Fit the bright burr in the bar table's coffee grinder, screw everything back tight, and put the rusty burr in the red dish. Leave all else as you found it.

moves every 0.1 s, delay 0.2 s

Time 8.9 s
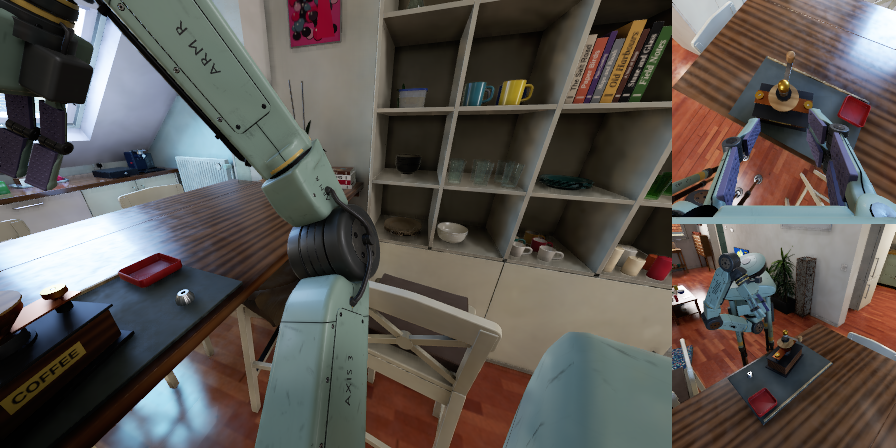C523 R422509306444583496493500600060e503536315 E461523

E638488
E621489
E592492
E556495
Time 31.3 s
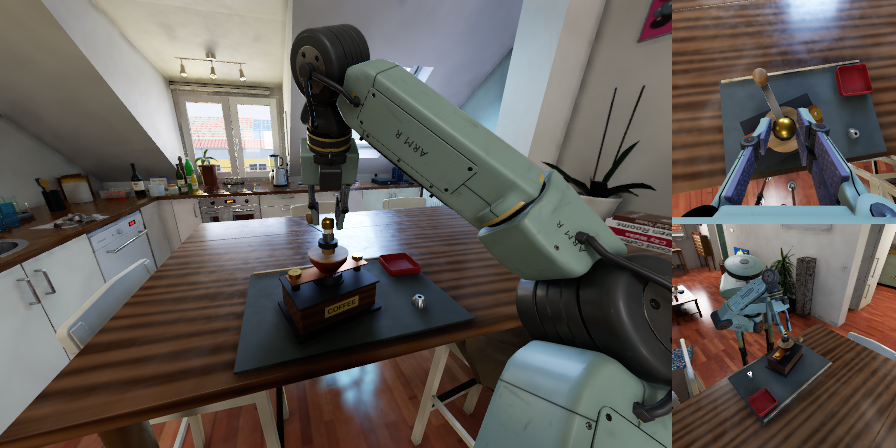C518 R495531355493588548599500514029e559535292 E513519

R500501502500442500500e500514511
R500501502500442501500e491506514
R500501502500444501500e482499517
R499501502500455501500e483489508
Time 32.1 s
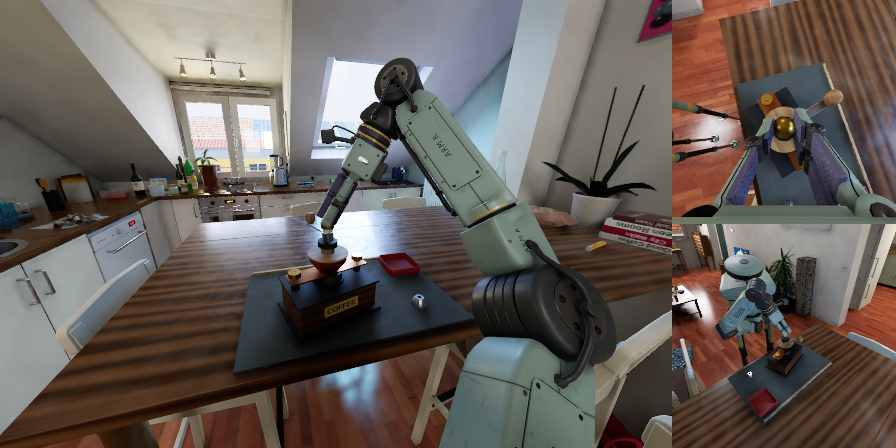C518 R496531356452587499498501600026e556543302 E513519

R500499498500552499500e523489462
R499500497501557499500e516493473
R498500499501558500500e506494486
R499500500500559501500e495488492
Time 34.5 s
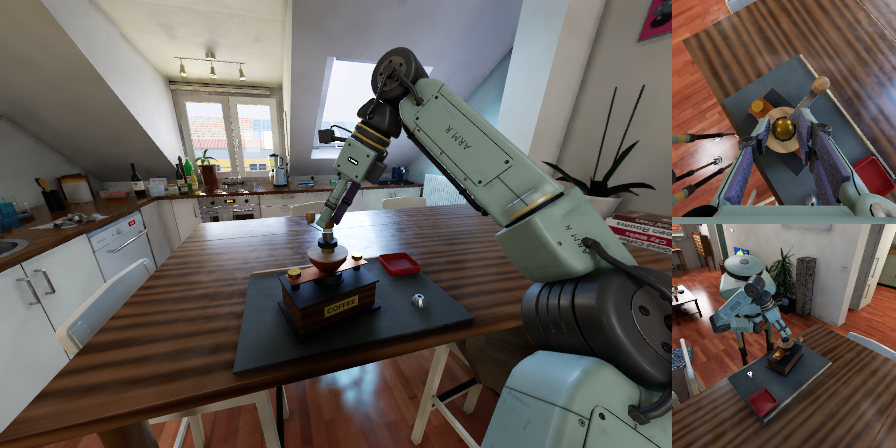C518 R496531356457588520543500590035e563538290 E513519

R498500499501556500500e486486503
R498499499501544500500e483488508
R499499500500530500500e485495513
R500500501500515500500
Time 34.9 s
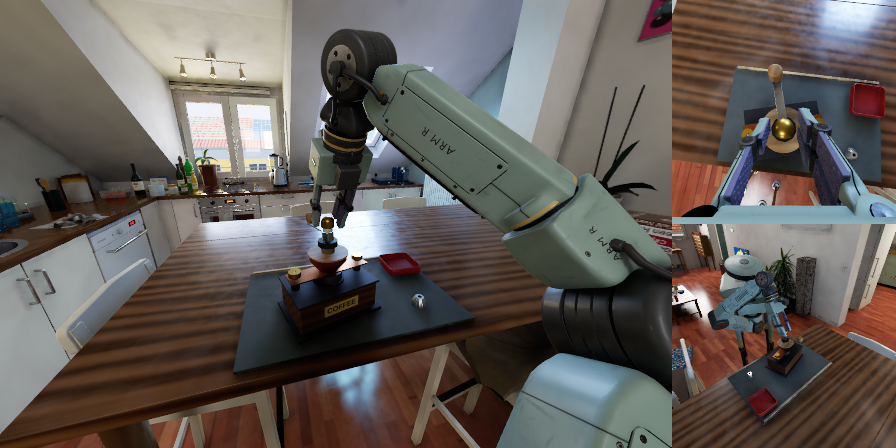C518 R495531356487588546596500527035e561534287 E513519

R500501500500505500500
hold
R500500500
R500500501500498500484
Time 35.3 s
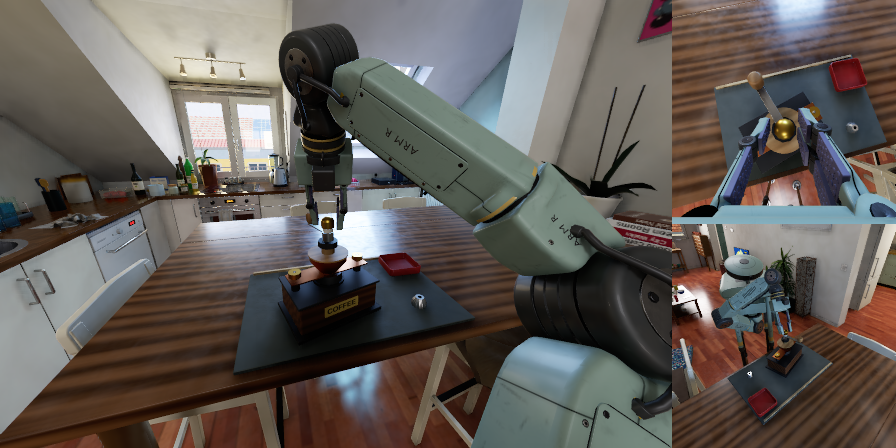C518 R495531356501587548600500499035e557532291 E513519

R500500500500490500500
R501500500500479501500
R502500501499463501500e512530517
R501500501500449500500
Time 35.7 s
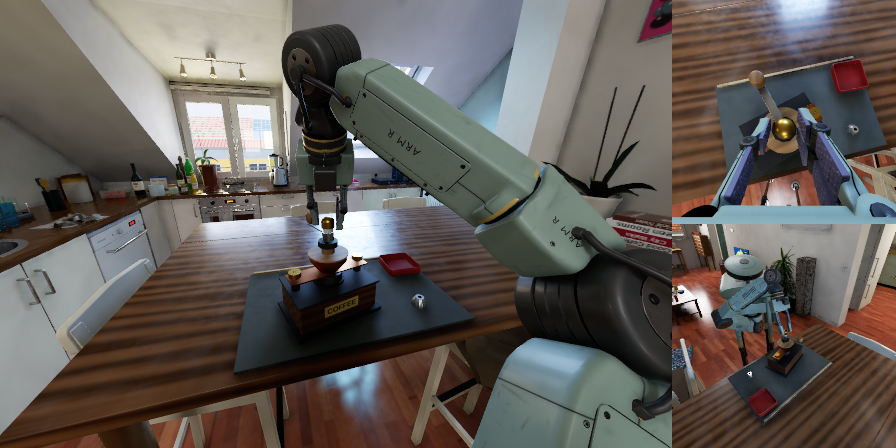C518 R495531356498587548600500505031e558533291 E513519

R501500502500442500500e505529519
R501500502500441500493e499514512
R501500502500442500504e490505514
R500500502500444501500e482498516
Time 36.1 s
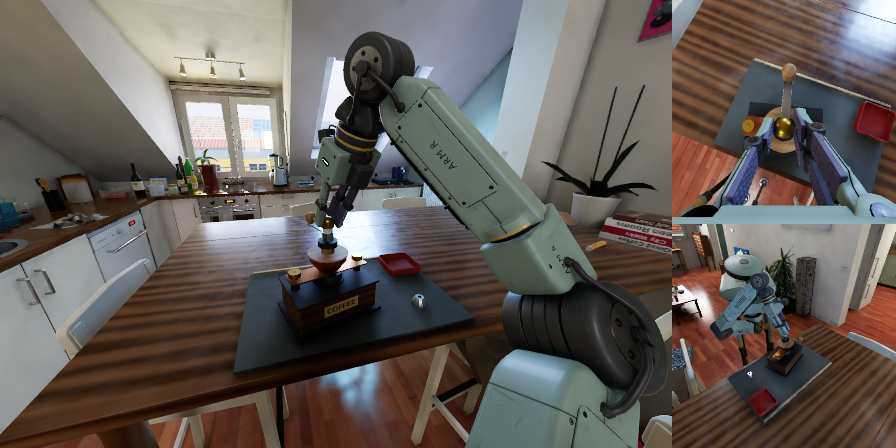C518 R496531356468588536575501566025e562546298 E513519

R500499502500456501500e483489507
R500499501501472501510e490480495
R499499500501495500500e502483485
R500499500500517500500
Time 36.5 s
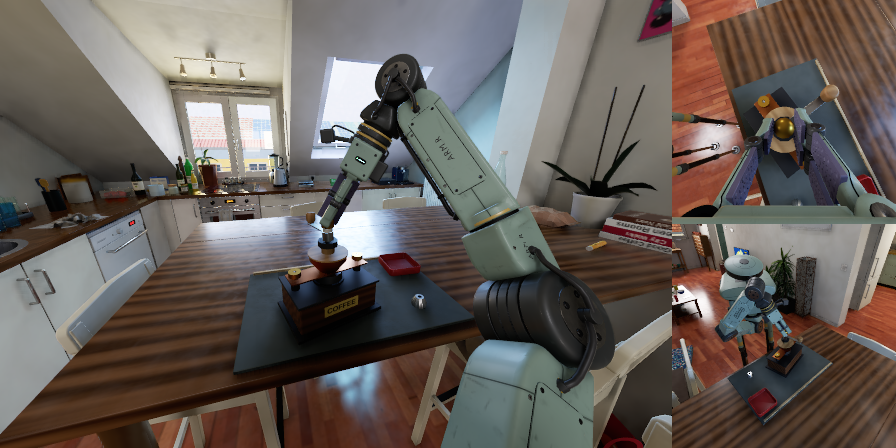C518 R496531356452587502506501600025e556545303 E513519

R500500499500537500500
R500500498500551499500e522488463
R500499498500556499500e515492473
R499499499500557500500e505494487
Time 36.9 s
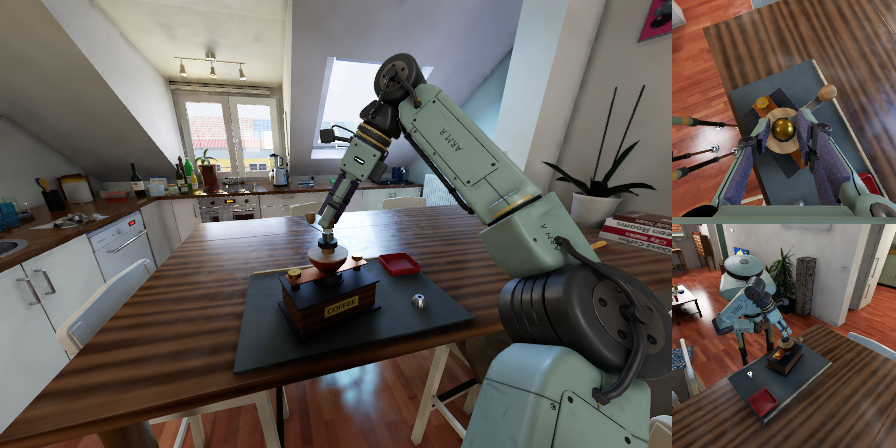C518 R496531356453587511525501597035e561539294 E513519

R499500500500558500500e494492497
R498499499501557500500e485487503
R498498499501544500500e482489510
R499499500500529501480e485496514
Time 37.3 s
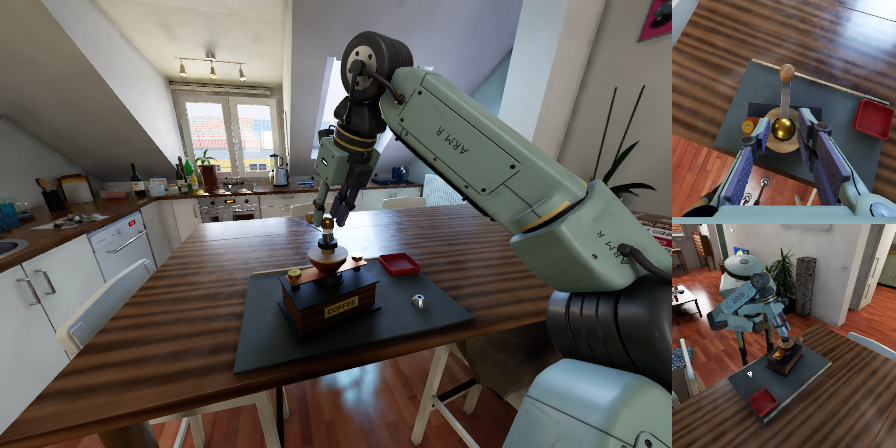C518 R496531356478588542589500546035e563535287 E513519

R501500501500515501500
hold
R500500499
hold
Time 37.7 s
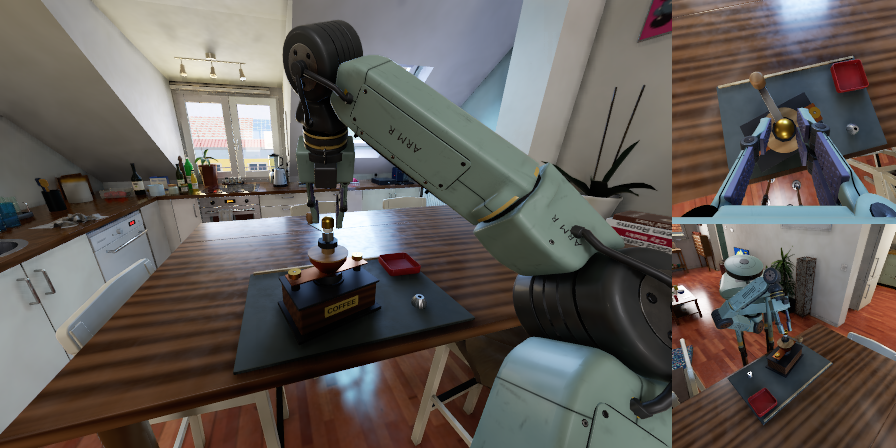C518 R495530356499587548600501500029e557532291 E513519

hold
hold
hold
hold
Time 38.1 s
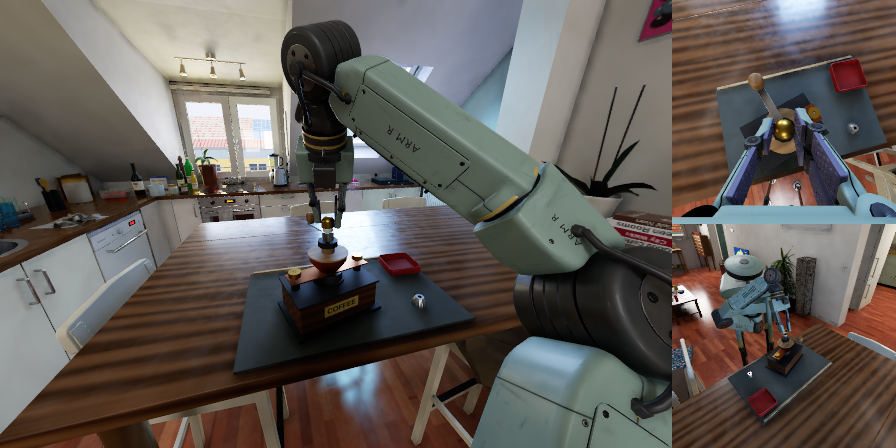C518 R495530356500587549600501500026e557532291 E513519

R500499499499497500500
R500497499499494500500
R500497499500492500500
R500497499500492500500
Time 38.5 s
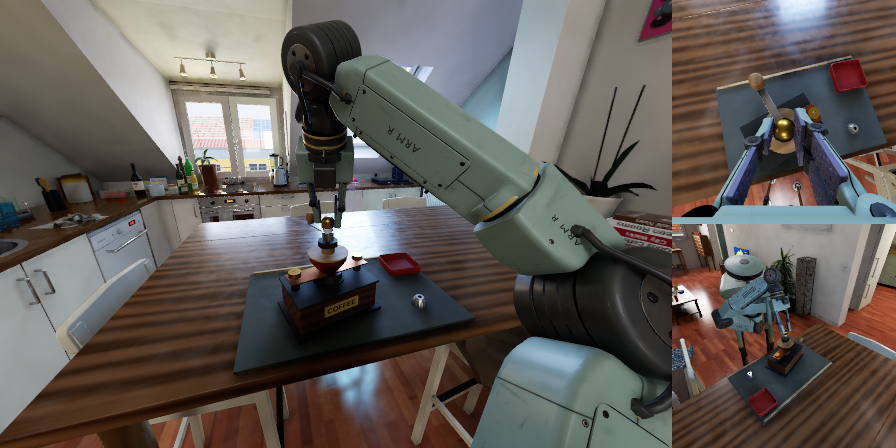C518 R495530356499587548600501501025e557532291 E513519

R500497499500491500500
R500497499500489500500e503509507
R501497499500485500500
R501497499500479500500
